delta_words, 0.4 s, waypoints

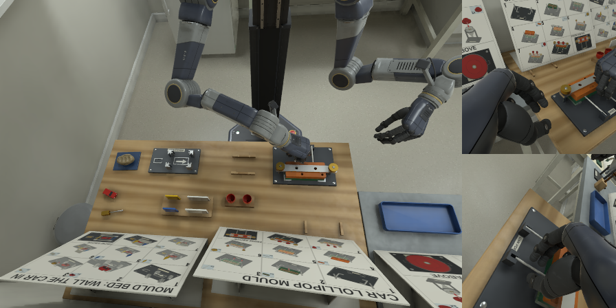R 151 786 397, 0 100 0, 100 0 -8, 16, tips 15 31 125, 24 62 125, 6 63 125, -10 40 66, -22 39 60. L 395 675 403, -59 80 5, 28 15 95, 16, tips 15 -31 124, 23 -62 125, 7 -62 125, -10 -40 66, -21 -39 60. Base. Camera 1647, -9 88 46, 100 10 0

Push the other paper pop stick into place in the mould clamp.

R down 5 tipaway 0 close 2t500502500i500499500m500498500r500499500l500500500 L right 0 open 1t500500500r500500500l499500500 B500500500
